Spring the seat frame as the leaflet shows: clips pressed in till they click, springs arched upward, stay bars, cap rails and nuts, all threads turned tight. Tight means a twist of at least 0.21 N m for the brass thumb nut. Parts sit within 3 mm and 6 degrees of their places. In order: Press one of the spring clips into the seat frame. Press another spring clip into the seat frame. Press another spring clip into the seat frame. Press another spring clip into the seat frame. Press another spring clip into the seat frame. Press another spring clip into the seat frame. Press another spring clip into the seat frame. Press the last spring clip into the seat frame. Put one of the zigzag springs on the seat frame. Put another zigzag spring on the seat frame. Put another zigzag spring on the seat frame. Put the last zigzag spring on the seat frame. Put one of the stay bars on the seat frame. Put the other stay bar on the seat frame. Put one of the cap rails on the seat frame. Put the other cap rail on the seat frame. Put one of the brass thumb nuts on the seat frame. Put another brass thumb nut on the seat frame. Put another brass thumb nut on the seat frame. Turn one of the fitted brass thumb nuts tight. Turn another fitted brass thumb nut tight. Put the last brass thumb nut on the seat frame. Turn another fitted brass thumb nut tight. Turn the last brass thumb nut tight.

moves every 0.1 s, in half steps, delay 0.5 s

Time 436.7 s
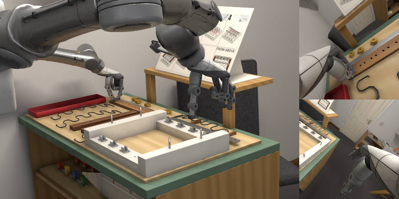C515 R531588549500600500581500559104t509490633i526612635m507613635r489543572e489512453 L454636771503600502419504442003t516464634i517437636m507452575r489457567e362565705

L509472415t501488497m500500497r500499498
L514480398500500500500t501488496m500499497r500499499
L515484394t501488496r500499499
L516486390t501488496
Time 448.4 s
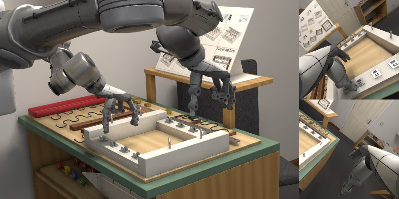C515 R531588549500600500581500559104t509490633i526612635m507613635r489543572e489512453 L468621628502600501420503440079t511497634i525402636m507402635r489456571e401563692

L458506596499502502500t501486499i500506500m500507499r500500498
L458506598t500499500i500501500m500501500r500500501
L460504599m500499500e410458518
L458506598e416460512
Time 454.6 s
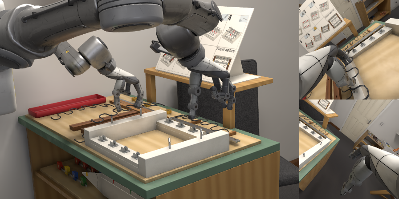C515 R531588549500600500581500559104t509490633i526612635m507613635r489543572e489512453 L478616654499600500419499442054t513485634i525415636m507415635r489454561e394546701

L560506411t500490499r500499499e578518422
L562510413t500490499e570518420
L559516417t500490499e562520420
L543524437t500490499e546520434
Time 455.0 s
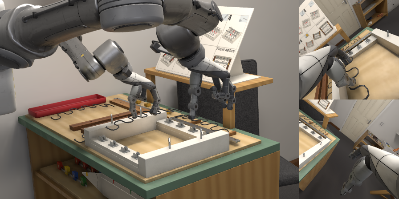C515 R531588549500600500581500559104t509490633i526612635m507613635r489543572e489512453 L492616635499600500419499442054t513485634i525415636m507415635r489454561e414550688

L526528458t500490499
L511518482t500490499
L501506496t500490499
Lt500490499
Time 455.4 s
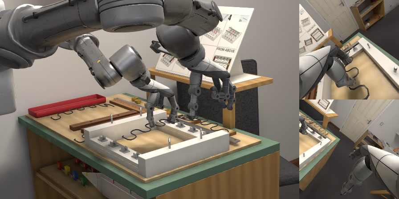C515 R531588549500600500581500559104t509490633i526612635m507613635r489543572e489511453 L505619617499600500419499442054t513485634i525415636m507415635r489453560e429553671

Lt500490499
L498498499501500498500t500490499
Lt500490499
L498502501498500499500t500490499
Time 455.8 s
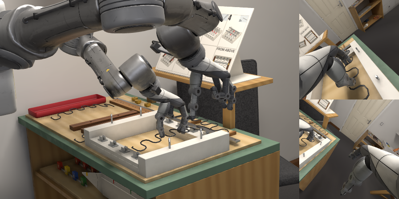C515 R531588549500600500581500559104t509490633i526612635m507613635r489543572e489512453 L509623611499600500419499442054t513485634i525415636m507415635r489453560e433556665

L498510506492500500500t500490499
L498518508492500500500t500490499
L498524506t500490499
L497520503t500490499
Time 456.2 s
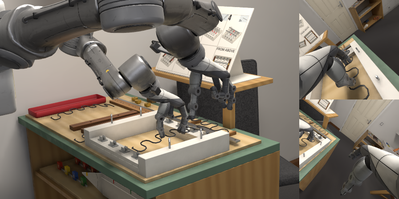C515 R531588549500600500581500559104t509490633i526612635m507613635r489543572e489512453 L509623611500600500419500442054t513485634i525415636m507415635r489453560e433556665

Lt500490499
Lt500490499
Lt500490499
Lt500490499
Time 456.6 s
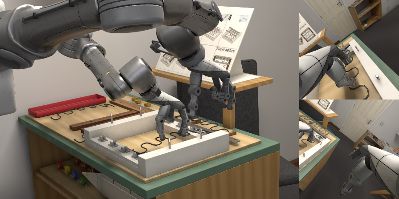C515 R531588549500600500581500559104t509490633i526612635m507613635r489543572e489512453 L510627612500600496419498442054t513485634i525415636m507415635r489453560e431559666

L498498499t500490499
Lt500492500i500503500m500504500
Lt500497500i500501500m500501500
Lt500501500i500499500m500499500
hold
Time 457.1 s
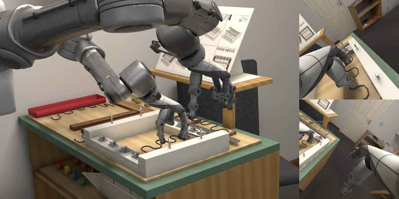C515 R531588549500600500581500559104t509490633i526612635m507613635r489543572e489512453 L510629612500600496419498442054t513485634i525415636m507415635r489453560e431560666

Lt500501500i500499500m500499500
Lt500501500i500499500m500499500
Lt500503500i500497500m500497500
Lt499504500i500496500m500496500
Lt500502500r500501503
Li500498500r500503506
L498494501r500503507
L498476501r500501505
L495454503r500500504e504472507
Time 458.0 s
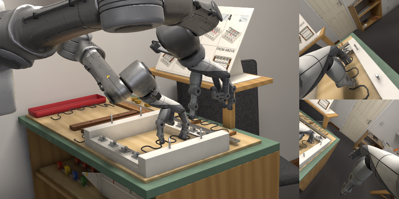C515 R531588549500600500581500559104t509490633i526612635m507613635r489543572e489512453 L510629612500600496419498442062t512489634i526411636m507411635r489453560e431560666

L484434518r500500503e495458526
L473422536r500500503e482452543
L458434561r500500502e465458559
L445456578502500501500e447468570
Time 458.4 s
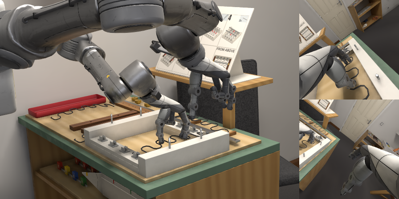C515 R531588549500600500581500559104t509490633i526612635m507613635r489543572e489512453 L510627612500600496419498442064t512489634i526409636m507409635r489456567e431559666

L438478588e436482571
L437490590e426486573
L437502590e423492566
L437506590e421494559
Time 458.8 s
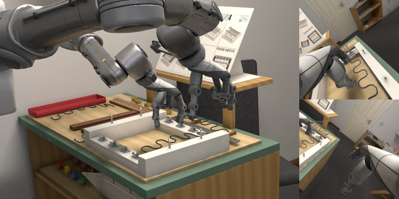C515 R531588548500600500581500559104t509490633i526612635m507613635r489543572e489511453 L505613619501600496419498442064t512489634i526409636m507409635r489456570e427550675

L435510590e416494555
L435510590502498501500e413494550
L437510590e413494544
L437510590e410492539
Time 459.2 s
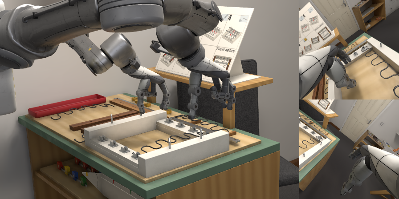C515 R531588549500600500581500559104t509490633i526612635m507613635r489543572e489512453 L492610637501600497419499442064t512489634i526409636m507409635r489456571e411547690

L437510590e407486536
L438510588e411484529
L438512588e408484524
L438510588e410482518
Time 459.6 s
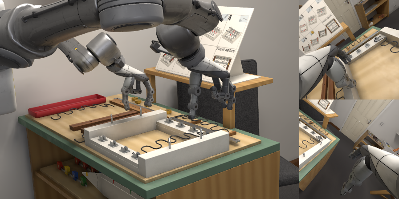C515 R531588549500600500581500559104t509490633i526612635m507613635r489543572e489511453 L480613656501600498419499441064t512489634i526409636m507409635r489456571e392546702

L437510590502500501500e413482513
L437510590e419482508
L437510590e420478504
L438510588
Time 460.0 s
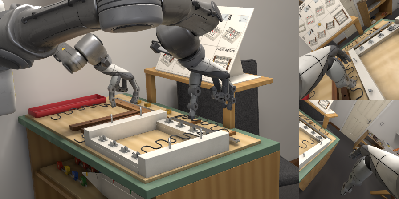C515 R531588549500600500581500559104t509490633i526612635m507613635r489543572e489512453 L467615675500600498419499441064t512489634i526409636m507409635r489456571e372542708

L438510588
L438510588
L438510588
L440510589502500499500e453482491
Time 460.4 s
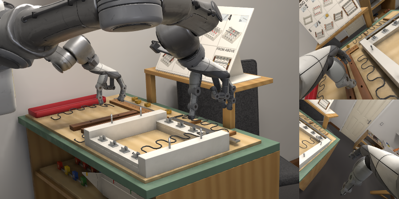C515 R531588549500600500581500559104t509490633i526612635m507613635r489543572e489512453 L454618694500600499419499441064t512489634i526409636m507409635r489456571e353538710

L440514589e458480492
L440516587
L438520587
L442526581
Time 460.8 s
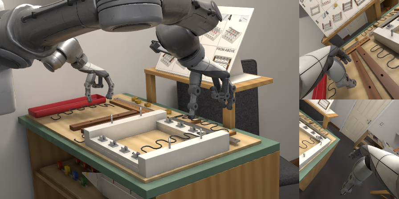C515 R531588549500600500581500559104t509490633i526612635m507613635r489543572e489512453 L441620713500600498419499442064t512489634i526409636m507409635r489456571e339534709

L455530562
L470532539
L485520517
L495506505
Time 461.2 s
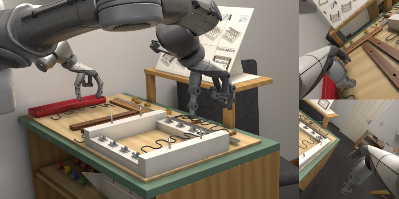C515 R531588549500600500581500559104t509490633i526612635m507613635r489543572e489511453 L429624732500600499419500442064t512489634i526409636m507409635r489456571e330531707

hold
L499498498502500501500
hold
hold
